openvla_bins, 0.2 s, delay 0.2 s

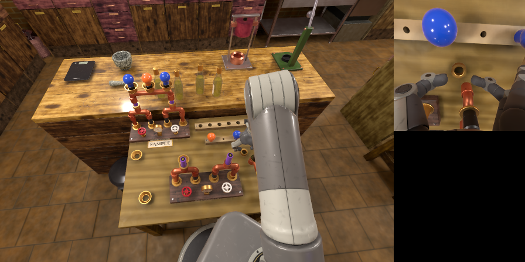R 272 102 997, 1 57 82, 100 -8 5, 48, tips 0 -36 157, 30 125 157, 0 35 160, -30 125 157. Base. Head 32 55. Camera 922, 0 -57 -82

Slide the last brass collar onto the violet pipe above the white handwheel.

128 134 136 127 128 128 81 128 128 128 128 128 128 128 128 128 128 128 128 128 128 128 128 128
